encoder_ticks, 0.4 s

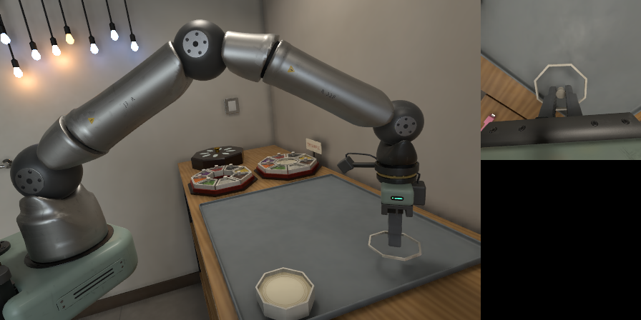R joints 56 56 -10 67 10 57 17, 357 -577 888, 0 0 -100, 99 11 0, 14. Torso joints 538. Camera -183 -610 1208, 80 54 -26, 53 -84 -12
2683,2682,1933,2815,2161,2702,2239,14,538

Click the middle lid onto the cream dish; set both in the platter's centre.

2695,2549,1929,3058,2160,2596,2193,0,538
